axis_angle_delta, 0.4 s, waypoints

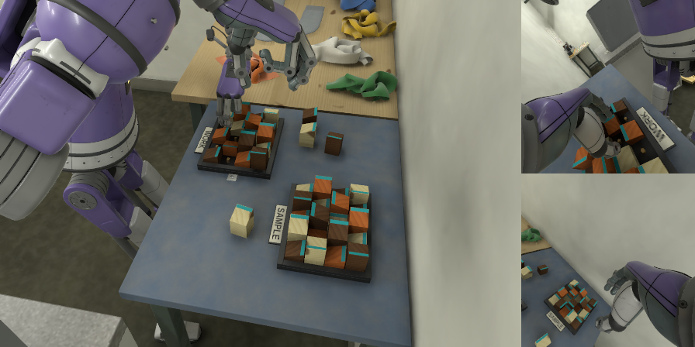R 335 -300 410, 1 0 -100, 100 0 1, 51, tips 15 14 124, 24 80 126, 6 80 125, -10 40 66. L 258 39 94, 0 -2 -100, 25 97 -2, 48, tips 15 -16 124, 23 -78 125, 7 -78 125, -10 -41 63. Base. Camera 298 -804 730, 3 70 -71, 100 -5 -1

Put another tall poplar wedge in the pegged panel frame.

right position: 0.0 0.0 0.0; gripper: 5.1; index: 0.0 0.0 0.0; ring: 0.0 0.0 -0.1
left position: 15.2 -0.9 0.9; rotation: 0.65 -0.24 -0.72 1.6; thumb: 0.0 0.0 0.0; index: 0.0 0.0 0.0; middle: 0.0 0.0 0.0; ring: 0.0 0.1 0.3
base: 0.0 0.0 0.0
